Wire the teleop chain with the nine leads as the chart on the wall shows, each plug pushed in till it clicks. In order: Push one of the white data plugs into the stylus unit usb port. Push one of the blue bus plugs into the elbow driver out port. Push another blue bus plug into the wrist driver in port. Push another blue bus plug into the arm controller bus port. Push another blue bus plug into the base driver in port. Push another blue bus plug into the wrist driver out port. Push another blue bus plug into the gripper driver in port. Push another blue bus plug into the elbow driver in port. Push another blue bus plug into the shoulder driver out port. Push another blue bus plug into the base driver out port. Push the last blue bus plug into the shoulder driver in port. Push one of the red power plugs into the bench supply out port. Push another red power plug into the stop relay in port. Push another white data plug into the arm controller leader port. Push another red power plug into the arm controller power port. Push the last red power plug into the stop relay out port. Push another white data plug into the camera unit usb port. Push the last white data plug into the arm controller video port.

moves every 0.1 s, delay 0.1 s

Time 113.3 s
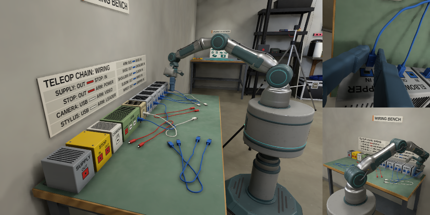C520 R522598614492596475475473407016e600504576

R495499500
R495499501
R495498501
R495499501
R494499502
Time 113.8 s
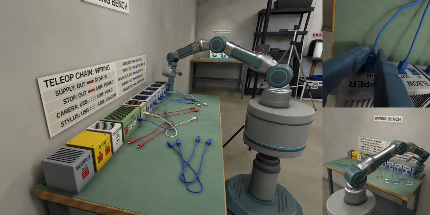C520 R520598615492596474475473407016e598507577

R494499502
R493499502
R494499502
hold
hold
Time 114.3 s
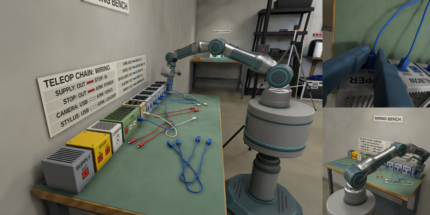C520 R518598615493596474475473407016e597511577

R499499500
R500499500500500501514
R500499500500500501507
hold
hold
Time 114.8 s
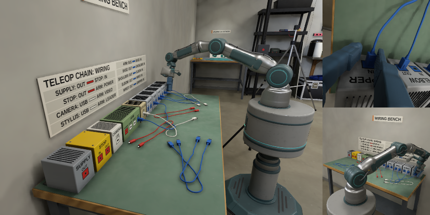C520 R517598615492596474475473407023e597510577

R503495500
R505479498500501500500
R507462491500502500500
R508462472500506500500
R509475452500511500503
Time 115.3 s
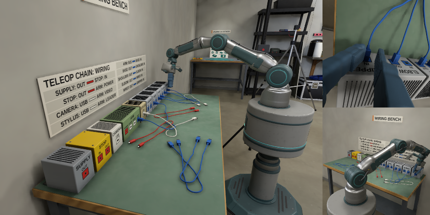C520 R519588613491596474473473408023e599504575

R508488438500515500500
R508496433500517499504
R508501431500518499500
R508501431500518500500
R509500431499518500500
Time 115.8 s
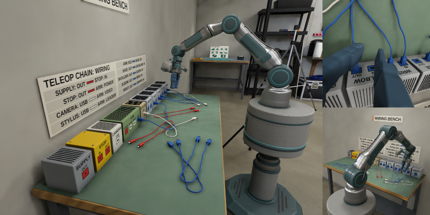C520 R523584575484596479443474422027e609476552

R509500432499518500500
R508501432499518500500
R508501432500518500504
R508500432500517500500
R509500432499517500505
